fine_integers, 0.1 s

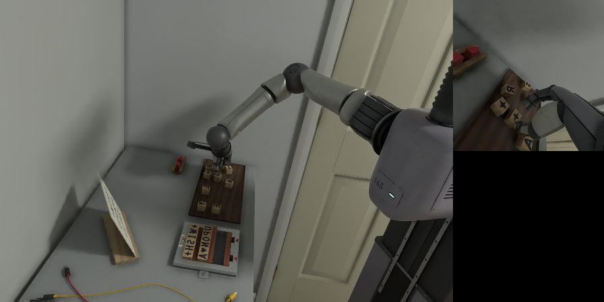R 336 -490 850, -3 -4 -100, -58 -82 5, 29, tips 12 19 104, 20 60 105, 6 60 105, -8 34 55. Base. Camera 681 500 1495, -30 -82 -48, -95 27 14
33646,-49012,84989,29524,-9354,-247,2870,1227,1879,10436,1988,6014,10515,562,6004,10515,-832,3359,5547,0,0,0

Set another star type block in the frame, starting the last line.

33573,-49131,83803,29437,-9465,-217,2875,1245,1873,10434,1989,6016,10502,565,6010,10511,-834,3359,5557,-1,3,3
